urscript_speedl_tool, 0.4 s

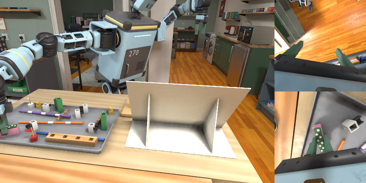R -551 441 612, 0 100 0, -44 0 90, 23. L 483 109 1411, 0 100 0, 67 0 74, 110. Base. Camera 1339, 0 40 92, 100 -1 0

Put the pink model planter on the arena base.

speedl(in_tool([-0.071, -0.028, -0.125, 0.00, 0.00, 0.04]), a=5) # right
rq_move(254) # right
speedl(in_tool([0.000, 0.000, 0.000, 0.00, 0.00, 0.00]), a=5) # left
rq_move(0) # left
set_base([0.000, 0.000, 0.000])
